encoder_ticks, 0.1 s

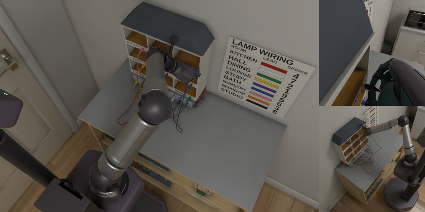R joints 28 40 54 91 96 -73 -30, 649 -42 304, 50 1 -87, 2 -100 0, 0, tips 16 35 106, 19 56 108, 7 45 63, -11 44 56, -22 42 51. Torso joints 734. Base. Camera -88 -370 1327, 43 30 -85, 51 -86 -5
2368,2507,2657,3085,3143,1219,1708,0,16,35,106,19,56,108,7,45,63,-11,44,56,-22,42,51,734,0,0,2048

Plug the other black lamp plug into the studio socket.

2357,2519,2652,3062,3138,1216,1700,0,20,54,95,23,37,93,7,45,63,-11,44,56,-22,42,51,734,0,0,2048
